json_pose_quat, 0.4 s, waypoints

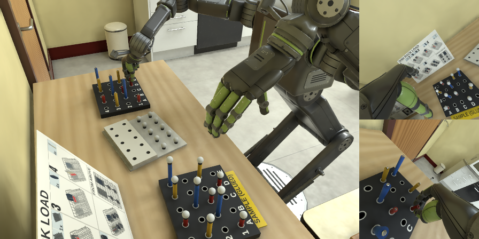R 524 -375 58, -1 0 -100, 18 -98 0, 5, tips 14 36 124, 24 56 125, 6 57 125, -10 41 61, -21 41 55. L 477 369 360, 0 0 -100, -100 0 0, 96, tips 15 12 123, 21 -106 124, 4 -106 125, -13 -107 122, -28 -104 102. Base. Camera 737 717 678, -30 -73 -61, -93 38 0
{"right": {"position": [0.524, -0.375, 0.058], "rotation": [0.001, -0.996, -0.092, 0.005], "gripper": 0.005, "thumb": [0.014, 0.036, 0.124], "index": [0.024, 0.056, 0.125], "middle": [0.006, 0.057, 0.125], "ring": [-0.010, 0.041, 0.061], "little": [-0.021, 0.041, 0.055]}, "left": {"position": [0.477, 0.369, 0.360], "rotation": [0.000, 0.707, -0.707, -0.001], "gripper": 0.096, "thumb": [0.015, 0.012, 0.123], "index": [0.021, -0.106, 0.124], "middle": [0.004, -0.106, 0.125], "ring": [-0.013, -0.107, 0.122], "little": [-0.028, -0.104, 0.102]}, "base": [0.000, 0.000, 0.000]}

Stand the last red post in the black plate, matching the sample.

{"right": {"position": [0.525, -0.375, 0.052], "rotation": [0.001, -0.995, -0.096, 0.008], "gripper": 0.000, "thumb": [0.015, 0.040, 0.123], "index": [0.023, 0.053, 0.125], "middle": [0.006, 0.055, 0.125]}, "left": {"position": [0.477, 0.370, 0.360]}}
